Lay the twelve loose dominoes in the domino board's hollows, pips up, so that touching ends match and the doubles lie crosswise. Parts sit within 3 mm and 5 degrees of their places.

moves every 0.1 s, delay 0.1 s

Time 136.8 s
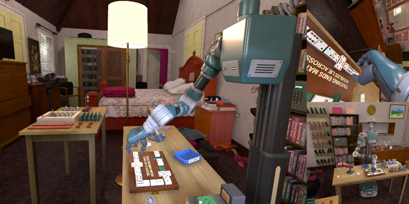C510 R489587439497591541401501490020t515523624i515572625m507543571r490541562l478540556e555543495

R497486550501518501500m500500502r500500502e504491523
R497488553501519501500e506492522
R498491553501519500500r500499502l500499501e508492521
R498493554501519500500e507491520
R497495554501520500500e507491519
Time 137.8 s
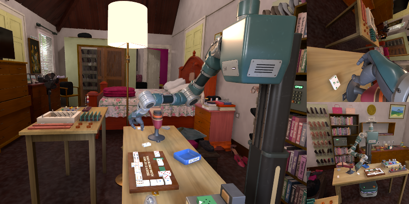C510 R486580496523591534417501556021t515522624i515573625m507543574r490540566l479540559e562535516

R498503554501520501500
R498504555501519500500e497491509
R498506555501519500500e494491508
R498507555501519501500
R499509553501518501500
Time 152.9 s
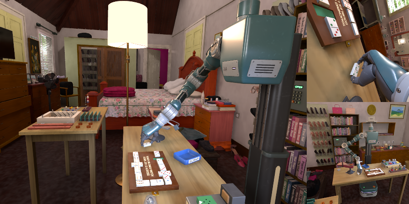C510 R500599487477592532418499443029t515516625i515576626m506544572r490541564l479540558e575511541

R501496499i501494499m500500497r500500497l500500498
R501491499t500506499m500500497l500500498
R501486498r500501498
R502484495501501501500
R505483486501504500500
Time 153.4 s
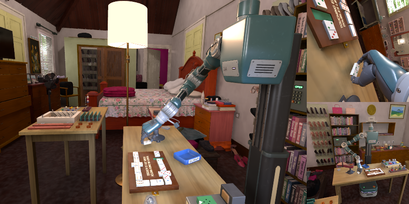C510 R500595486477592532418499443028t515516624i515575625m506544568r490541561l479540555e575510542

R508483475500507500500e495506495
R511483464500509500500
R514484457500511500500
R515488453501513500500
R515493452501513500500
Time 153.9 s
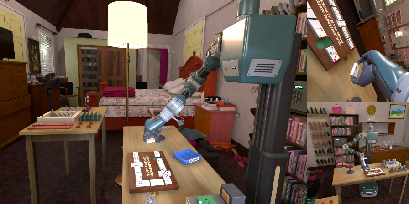C510 R505587470482592535410498457028t515516624i515575625m506544568r490541560l479540555e573516537

R515500454500512499500
R514505459500512500500e493536461
R512509466501510500500
R510510471501508500500
R508510478500506500500
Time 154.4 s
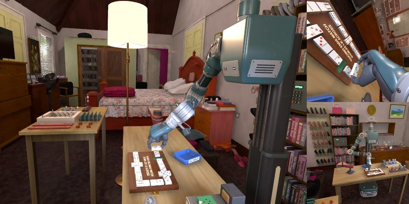C510 R512588449490592538403499477028t515516624i515575625m506544568r490541560l479540555e569537517

R506509483500504500500
R504507489500503500500
R503504492
hold
hold
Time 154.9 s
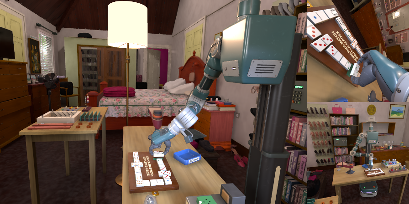C510 R514592442493592539401499483028t515516624i515575625m506544568r490541560l479540555e570543507

hold
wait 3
R501502498500501500500
R501505498
R501507498
R501506499
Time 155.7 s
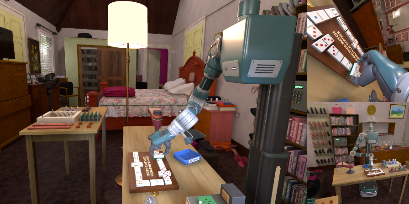C510 R514593442493592539401499484028t515516624i515575625m506544568r490541560l479540555e570544506

R501505499
R501504499
hold
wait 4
Rt501503500i500497500
Rt500499500i500499500
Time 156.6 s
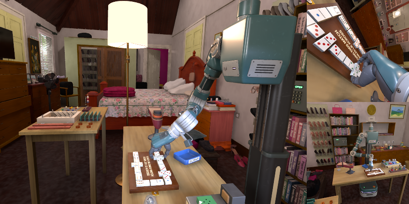C510 R514595442493592538401499484028t515516624i515575625m506544568r490541560l479540555e571544506

Ri500501500
Rt500498500i500502500
Rt500498500i500503500
Rt500497500i500503500
Rt500498500i500504500m500500502r500500502l500500502
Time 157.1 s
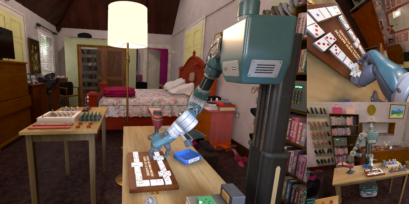C510 R514595442493592538401499484032t515514624i515578626m506544568r490541560l479540555e571544506

R501499499m500500504r500499503l500499502
R501496499m500500505r500499504l500499503
R501492499m500500504r500499503
R501488499
R503484500t500497500i500503500r500500502l501500502
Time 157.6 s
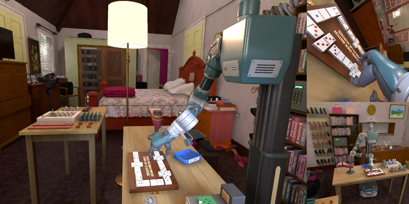C510 R514594442493592538401499484035t515512624i515581626m506544573r490540564l478539558e570544506

R508479501t500495500i500505500e498495506
R513474502
R517472504
R520472506
R520475505
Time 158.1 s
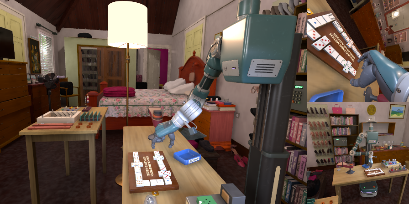C510 R519582444493592538401499484042t515508624i515586626m506544574r490540566l479539559e571542509

R518479504
R514484502
R512488501
R508492500
R505495500
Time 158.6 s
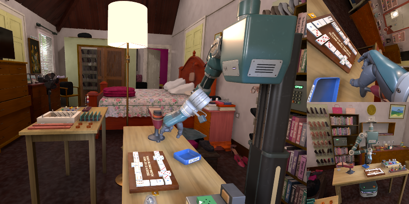C510 R528572446493592538401499484043t515507624i515586626m506544574r490540566l479539559e574541512

hold
R502499499
hold
hold
hold
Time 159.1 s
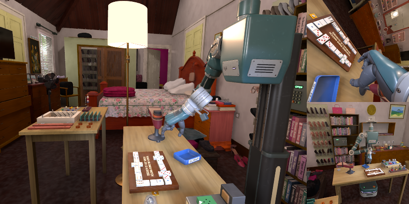C510 R529570446493592538401499484043t515507624i515586626m506544574r490540566l479539559e574541512

hold
hold
hold
hold
hold
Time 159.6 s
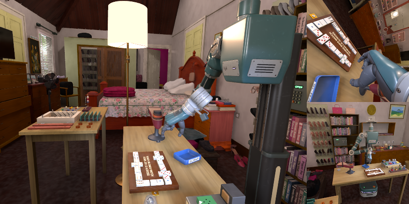C510 R529570446493592538401499484043t515507624i515586626m506544574r490540566l479539559e574541512

done
